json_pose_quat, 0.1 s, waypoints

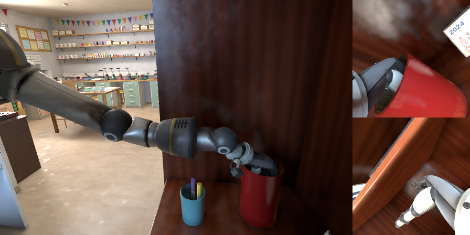R 456 44 645, 46 87 17, 84 -49 22, 81, tips 13 -10 103, 18 89 104, 3 90 105, -11 90 102, -24 88 86. L 757 303 129, 20 20 -96, -97 -11 -23, 8, tips 12 -25 104, 13 -53 105, 6 -38 53, -8 -36 47, -18 -35 43. Camera 571 -199 497, -15 94 -31, 99 15 -4
{"right": {"position": [0.456, 0.044, 0.645], "rotation": [0.318, -0.509, -0.392, -0.697], "gripper": 0.081, "thumb": [0.013, -0.010, 0.103], "index": [0.018, 0.089, 0.104], "middle": [0.003, 0.090, 0.105], "ring": [-0.011, 0.090, 0.102], "little": [-0.024, 0.088, 0.086]}, "left": {"position": [0.757, 0.303, 0.129], "rotation": [0.145, -0.745, 0.651, -0.010], "gripper": 0.008, "thumb": [0.012, -0.025, 0.104], "index": [0.013, -0.053, 0.105], "middle": [0.006, -0.038, 0.053], "ring": [-0.008, -0.036, 0.047], "little": [-0.018, -0.035, 0.043]}}

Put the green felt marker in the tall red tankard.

{"right": {"position": [0.457, 0.045, 0.645]}, "left": {"position": [0.758, 0.304, 0.129], "gripper": 0.017, "thumb": [0.012, -0.018, 0.104], "index": [0.012, -0.060, 0.105], "middle": [0.006, -0.037, 0.056], "ring": [-0.008, -0.035, 0.049], "little": [-0.018, -0.034, 0.045]}}
